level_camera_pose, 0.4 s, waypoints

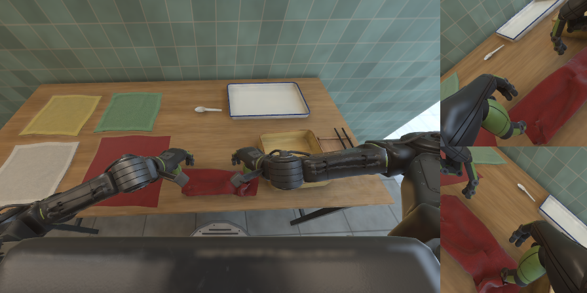R 70 513 232, -13 99 -3, -31 -1 95, 51, tips 15 14 124, 24 79 125, 6 79 125, -10 40 66, -21 39 59. L -117 512 228, 16 99 -3, -25 1 -97, 50, tips 15 -14 125, 24 -79 125, 6 -79 126, -10 -40 66, -22 -39 59. Base. Head 0 57. Camera 577, 0 84 54, 100 0 0
R517628308487599497469499595051t500500500i500500500m500500500r500500500l500500500 L471628307516599497475501403050t500500500i500500500m500500500r500500500l500500500 B500500500 E500500

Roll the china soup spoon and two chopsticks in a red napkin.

R515629310485599501497499600051i500501500r500500501 L471629309518598501503501400050
